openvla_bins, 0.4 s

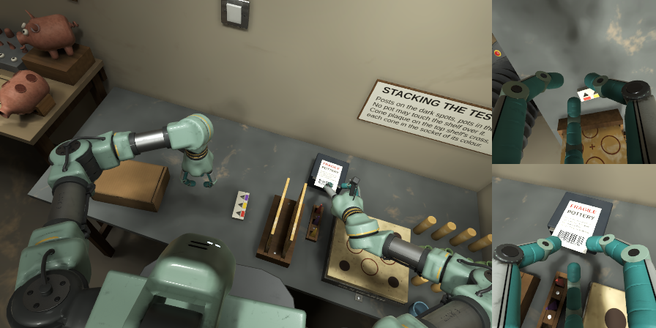R 291 83 1031, -3 -40 92, 82 51 25, 35, tips 0 -26 146, 22 12 147, -22 13 147. L -142 49 993, -6 54 84, 5 -84 55, 29, tips 0 23 147, 20 -11 147, -19 -11 146. Base. Camera 1034, 6 -54 -84

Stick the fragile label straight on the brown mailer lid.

128 130 131 128 129 127 62 128 128 128 128 128 128 128 128 128 128 128 128 128 128 128 54 128 128 128 128 128 128 128 128 128 128 128 128
